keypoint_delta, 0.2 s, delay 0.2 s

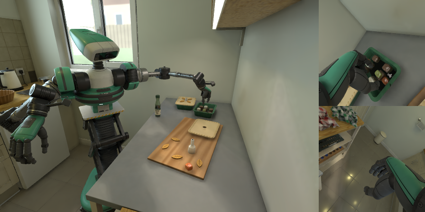R -424 364 462, 0 100 0, -10 0 -99, 40, tips 15 19 124, 21 74 125, 4 74 126, -12 75 122, -27 77 109. L 352 414 1152, 0 100 1, -73 0 -69, 27, tips 14 -18 124, 15 -75 126, 6 -44 74, -10 -40 66, -21 -39 60. Base. Camera 540, 0 36 93, 100 0 0

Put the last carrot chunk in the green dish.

R500500500500500504499500495t500499500i500500501m500500500r500500500l500500500 L468503413494501514502501488t500499501i500500500m500500500l500500499 B500500500
